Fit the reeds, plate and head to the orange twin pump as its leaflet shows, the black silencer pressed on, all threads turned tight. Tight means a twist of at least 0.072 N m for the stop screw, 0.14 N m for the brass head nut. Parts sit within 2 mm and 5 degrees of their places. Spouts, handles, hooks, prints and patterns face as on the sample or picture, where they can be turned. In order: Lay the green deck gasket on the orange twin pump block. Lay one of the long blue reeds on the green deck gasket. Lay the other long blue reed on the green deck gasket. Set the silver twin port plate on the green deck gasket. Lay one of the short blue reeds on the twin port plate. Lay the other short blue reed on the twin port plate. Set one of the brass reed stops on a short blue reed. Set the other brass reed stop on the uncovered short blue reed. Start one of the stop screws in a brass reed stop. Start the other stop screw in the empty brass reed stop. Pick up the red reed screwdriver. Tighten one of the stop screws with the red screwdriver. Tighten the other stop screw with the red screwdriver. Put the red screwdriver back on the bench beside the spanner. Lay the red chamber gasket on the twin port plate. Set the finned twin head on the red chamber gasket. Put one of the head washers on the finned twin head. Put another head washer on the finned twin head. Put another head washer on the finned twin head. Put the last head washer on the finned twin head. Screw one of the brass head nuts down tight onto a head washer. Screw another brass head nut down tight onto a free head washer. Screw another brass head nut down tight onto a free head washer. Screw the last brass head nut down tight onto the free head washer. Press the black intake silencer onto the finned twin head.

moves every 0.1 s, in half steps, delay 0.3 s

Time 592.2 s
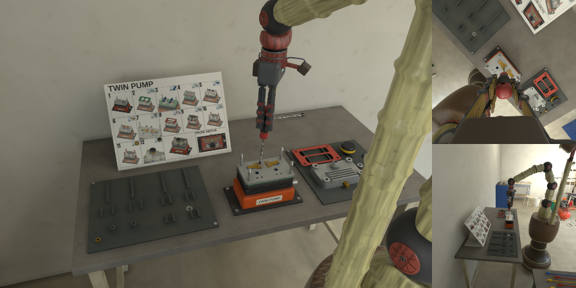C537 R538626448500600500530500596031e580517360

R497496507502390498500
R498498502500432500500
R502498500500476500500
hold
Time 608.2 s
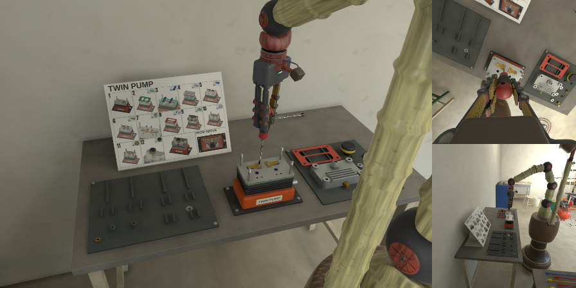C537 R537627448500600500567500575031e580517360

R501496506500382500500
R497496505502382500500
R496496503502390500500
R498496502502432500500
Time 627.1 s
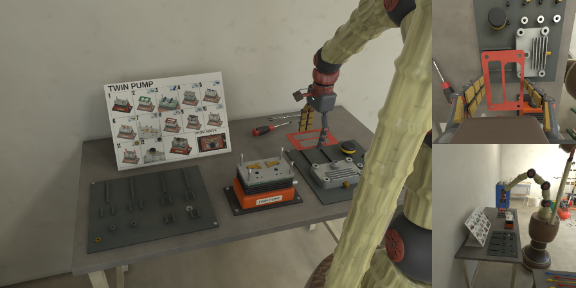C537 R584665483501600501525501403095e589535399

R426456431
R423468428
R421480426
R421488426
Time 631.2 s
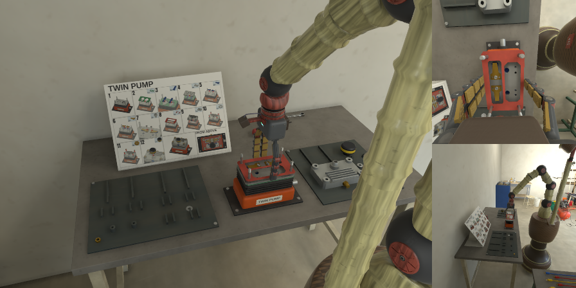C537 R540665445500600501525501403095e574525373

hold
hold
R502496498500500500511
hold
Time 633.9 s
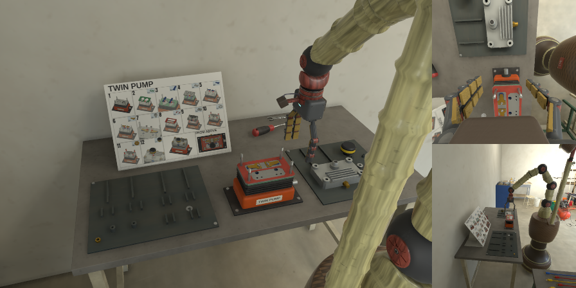C537 R568656454499600500524500403106e585522372

R592540529
R592540527
R590540528
R581540523500498498500
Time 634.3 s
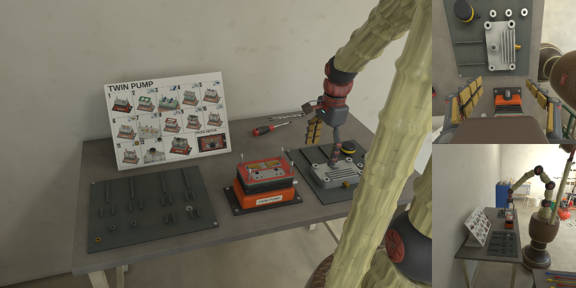C537 R588665460499600500525500403106e591526381

R568538519
R542534511
R517528503
R504514499
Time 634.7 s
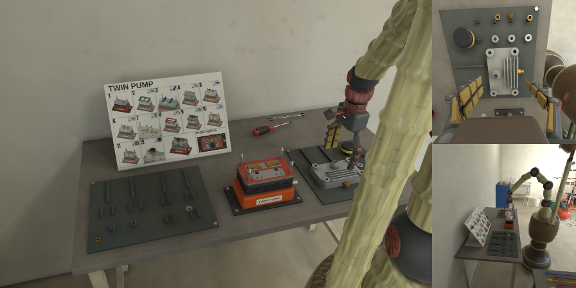C537 R607674466499600499526499403106e598532391

hold
hold
hold
hold
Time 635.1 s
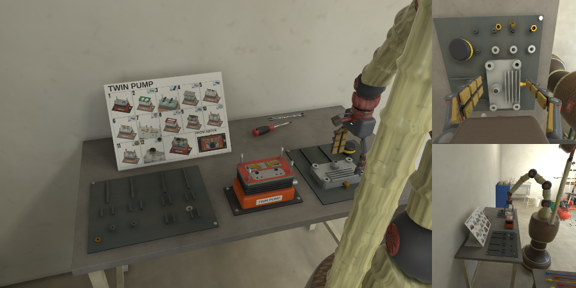C537 R613680468499600499526499403106e601536396

hold
R498498498
hold
R498496498
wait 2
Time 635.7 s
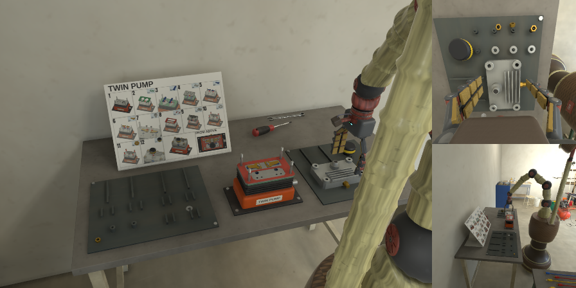C537 R613680468500600499526499403106e601536396

hold
R500508498
R498518498
R498524498
R500522500
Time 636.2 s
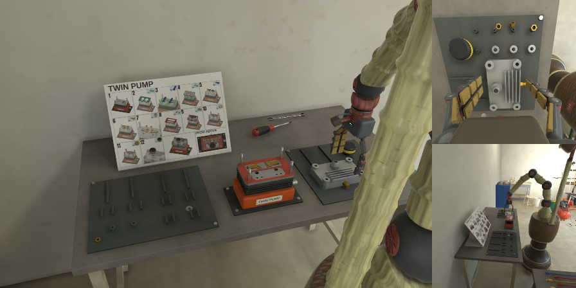C537 R612680468500600499526499403106e601536396

R500524498
R499524496
R499522496
R500518498
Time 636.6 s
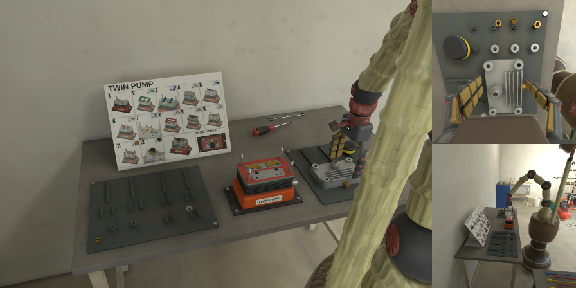C537 R612684468500600499526499403106e601538398

hold
R500500498
hold
R500496498500500500474
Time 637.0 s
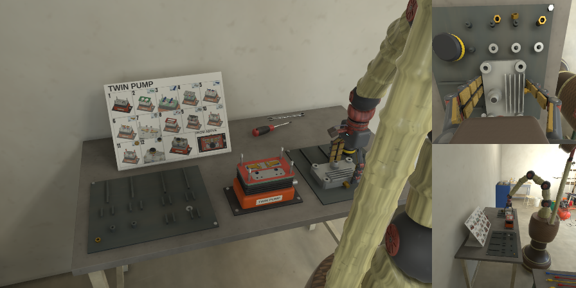C537 R612690468500600499526499403106e602541401

hold
hold
hold
hold
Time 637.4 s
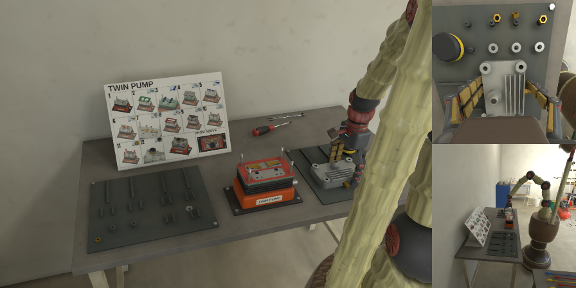C537 R612691468500600499526499403106e602541401

hold
hold
hold
hold
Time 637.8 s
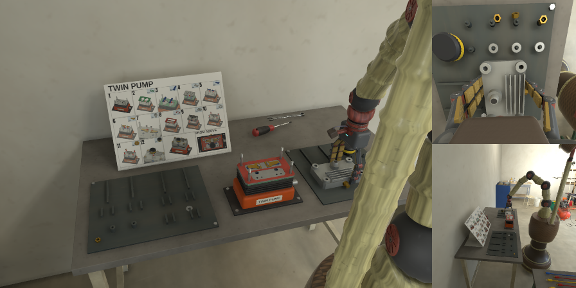C537 R612691468500600499526499403096e602541402

hold
R500484498
R497470496
R489456498502492500500
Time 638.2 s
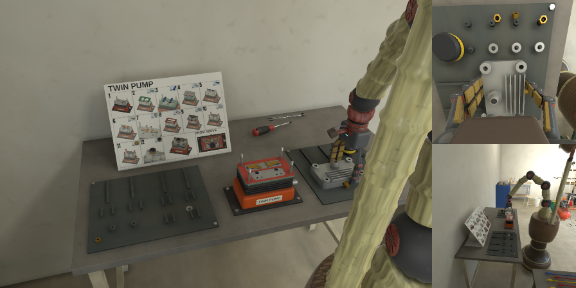C537 R612691468500600499526499403096e602541402

R483450493500482502500
R478452489500472502500
R476458492500464502500
R472464490498462500500
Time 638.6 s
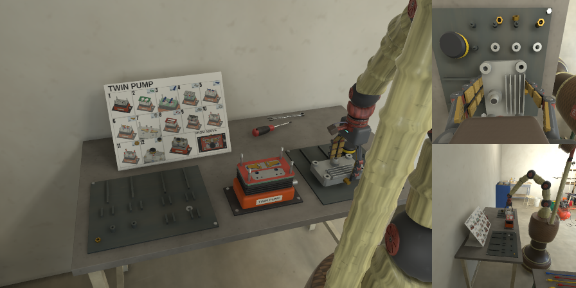C537 R611686468500600500530500405096e601539399

R470466491498462500500
R470468489500462502500
R472466489500464502500
R472466489500464502500
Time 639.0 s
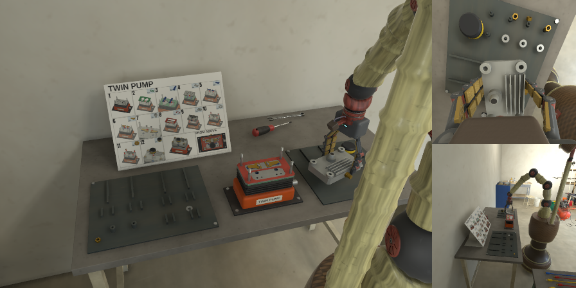C537 R605678466500600499554499416096e598534393

R470468489500462500500
R470468489498462500500
R470468489498464500500
R472468489500464502500
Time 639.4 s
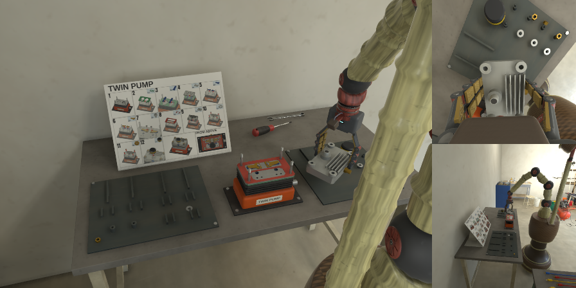C537 R599673464500600500576500435096e595531388

R472468489498462502500
R472466489498462500500
R472466490500464500500
R472468489500464500500
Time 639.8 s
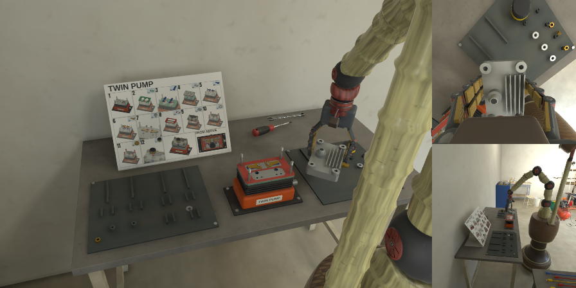C537 R592668462500600500591500460096e592528384

R472468489498462500500
R472468489498462500500
R472470489498462502500
R471472487498462502500
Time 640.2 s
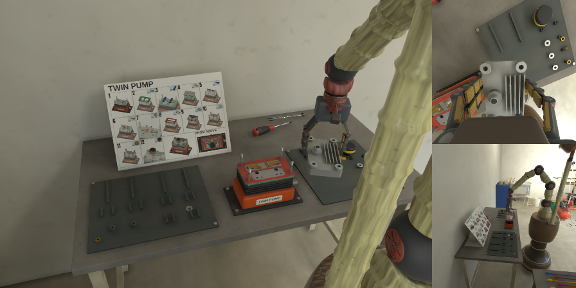C537 R586662460501600501599499487096e590525379

R470470489500464500500
R470470489500464500500
R470472489498462500500
R470476489498462500500
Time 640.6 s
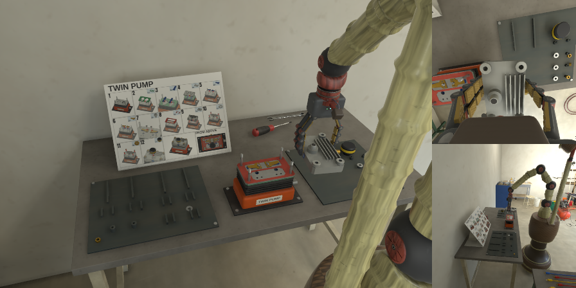C537 R579657457500600500599500517096e588523375

R470478489500464500500
R469478487500464500500
R467478487498462500500
R467480487498462500500
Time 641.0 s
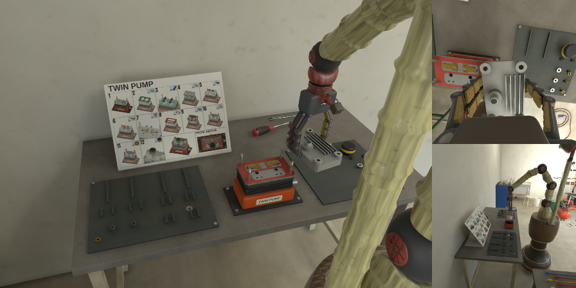C537 R572653456500600500590500544096e586522371

R467482487500462500500
R467484487500464500500
R467484485500464500500
R467484485500462498500
